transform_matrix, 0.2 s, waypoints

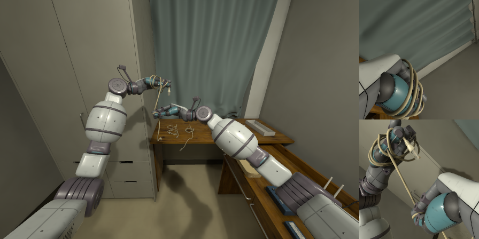R 778 122 545, -31 94 -17, 95 32 4, 0, tips 22 58 151, 33 70 157, 6 65 153. L 862 63 698, -8 -100 -3, -100 8 -3, 0, tips 14 -49 153, 30 -58 153, 6 -60 153. Base. Head 0 23. Camera 179 0 769, 92 0 -39, 0 -100 0
right matrix: -0.094 0.947 -0.308 0.778 0.145 0.319 0.937 0.122 0.985 0.043 -0.167 0.545; gripper: 0.000; thumb: 0.022 0.058 0.151; index: 0.033 0.070 0.157; middle: 0.006 0.065 0.153
left matrix: -0.033 -0.996 -0.083 0.862 -0.028 0.084 -0.996 0.063 0.999 -0.030 -0.030 0.698; gripper: 0.000; thumb: 0.014 -0.049 0.153; index: 0.030 -0.058 0.153; middle: 0.006 -0.060 0.153
base: 0.000 0.000 0.000
head: -0.001 0.398

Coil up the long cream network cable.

right matrix: -0.062 0.939 -0.338 0.770 0.175 0.344 0.923 0.131 0.983 -0.002 -0.186 0.545; thumb: 0.023 0.063 0.149; index: 0.029 0.053 0.151; middle: 0.006 0.062 0.153
left matrix: -0.008 -0.996 -0.089 0.861 -0.065 0.090 -0.994 0.058 0.998 -0.002 -0.065 0.700; thumb: 0.025 -0.081 0.140; index: 0.028 -0.042 0.145; middle: 0.007 -0.053 0.149
